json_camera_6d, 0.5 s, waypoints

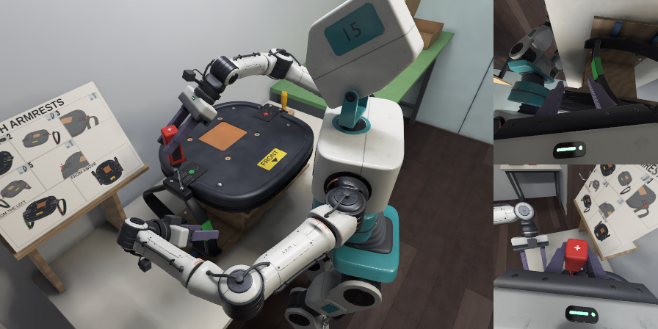R -225 -55 953, -64 75 17, -48 -57 67, 42. L -122 200 1014, 56 14 81, -81 -10 58, 60. Base. Camera 1057, -3 -75 -66
{"right": {"position": [-0.225, -0.055, 0.953], "rotation": [-0.598, -0.347, -0.722, -0.480, -0.567, 0.669], "gripper": 0.042}, "left": {"position": [-0.122, 0.200, 1.014], "rotation": [-0.166, 0.985, -0.055, -0.810, -0.105, 0.577], "gripper": 0.060}, "base": [0.000, 0.000, 0.000]}

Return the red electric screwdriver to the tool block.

{"right": {"position": [-0.146, -0.217, 1.020], "rotation": [-0.678, -0.379, -0.630, -0.278, -0.661, 0.697], "gripper": 0.032}, "left": {"position": [-0.122, 0.200, 1.014], "rotation": [-0.166, 0.985, -0.055, -0.810, -0.104, 0.578], "gripper": 0.060}, "base": [0.000, 0.000, 0.000]}
